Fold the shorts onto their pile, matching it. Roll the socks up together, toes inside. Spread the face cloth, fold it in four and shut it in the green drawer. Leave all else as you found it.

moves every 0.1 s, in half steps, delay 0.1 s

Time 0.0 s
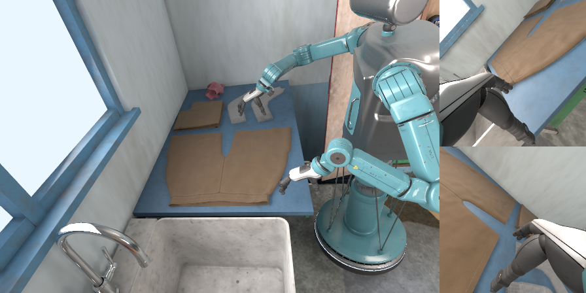C538 R513671530500600500403500526096t515488623i521606624m504606625e587627578 L542682407500600500597500474096t515512623i521394624m504394625e625658368

hold
E491498
E469492
E437485
E404477
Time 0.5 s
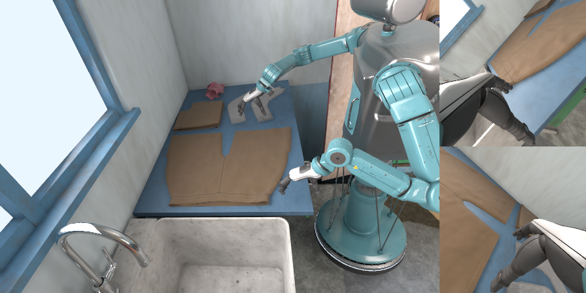C538 R513671530500600500403500526096t515488623i521606624m504606625e587627578 L542682407500600500597500474096t515512623i521394624m504394625e625658368

E378471
E362467
E360466
E370469
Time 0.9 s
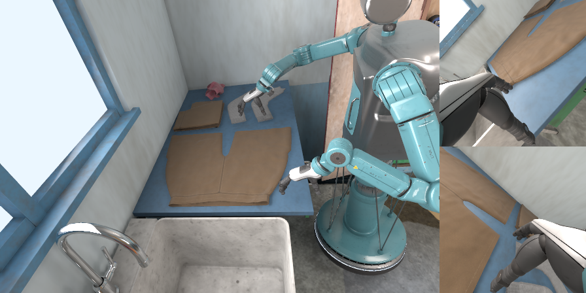C538 R513671530500600500403500526096t515488623i521606624m504606625e587627578 L542682407500600500597500474096t515512623i521394624m504394625e625658368

E393475
E426482
hold
hold
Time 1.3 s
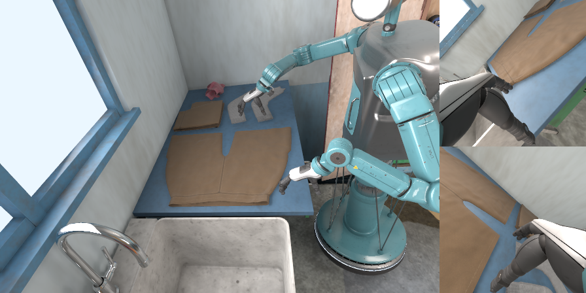C538 R513671530500600500403500526096t515488623i521606624m504606625e587627578 L542682407500600500597500474096t515512623i521394624m504394625e625658368

hold
hold
hold
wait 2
R499496520500498503500
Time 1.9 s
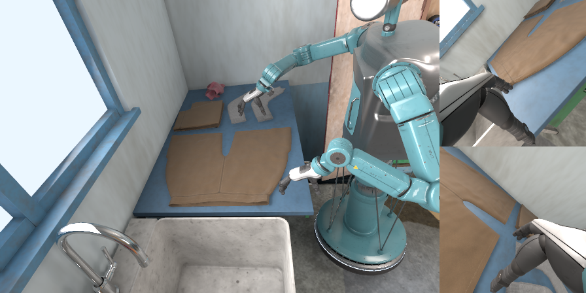C538 R513671530500600500403500526096t515488623i521606624m504606625e587627578 L542682407500600500597500474096t515512623i521394624m504394625e625658368

R497492541500498506500
R496488554501498508500
R497488557502498507500
R496486561504496508500
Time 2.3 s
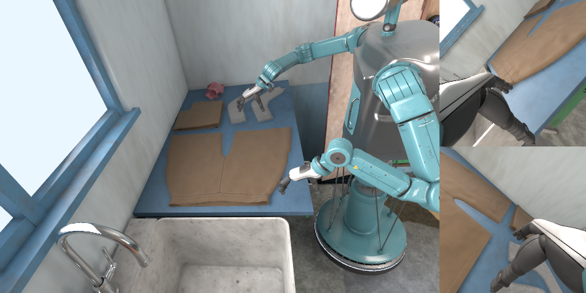C538 R513669539496600501403496525096t515488623i521606624m504606625e591627583 L542682407500600500597500474096t515512623i521394624m504394625e625658368

R493486565502496510500
R493486570501496511500
R495486571502496510500e539486538
R494486573502496510500e539482535
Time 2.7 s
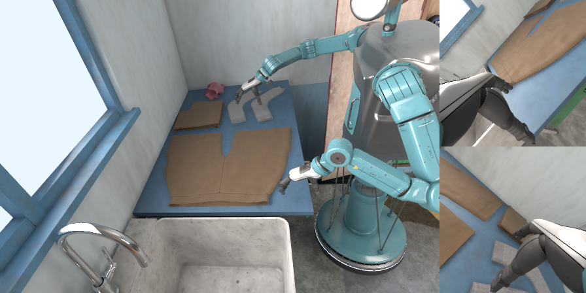C538 R511666553488599502403488522096t515488623i521606624m504606625e598625590 L542682407500600500597500474096t515512623i521394624m504394625e625658368

R492484575502496510500
R494484576501496511500
R495486574501496511500
R495486574502498510500
